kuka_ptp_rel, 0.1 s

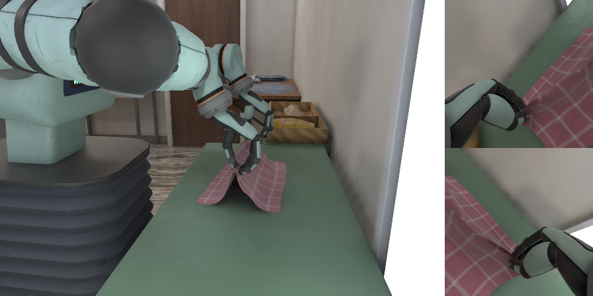R joints 83 46 -79 126 84 -109 137, 424 -66 75, -11 1 -99, 99 -5 -11, 0, tips 13 34 103, 17 47 104, 4 47 104. L joints 57 59 -52 129 79 -105 103, 444 158 78, -11 1 -99, -99 10 11, 0, tips 13 -34 103, 17 -47 104, 3 -47 104. Torso joints 223. Base. Camera 489 -668 297, -15 95 -29, 99 15 -1

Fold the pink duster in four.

R: PTP_REL {A1 0.99, A2 0.32, A3 0.71, A4 0.37, A5 1.98, A6 0.11, A7 -0.58}
R: GRIP(0.0)
L: PTP_REL {A1 1.15, A2 1.11, A3 0.17, A4 1.16, A5 2.75, A6 -1.16, A7 1.66}
L: GRIP(0.0)
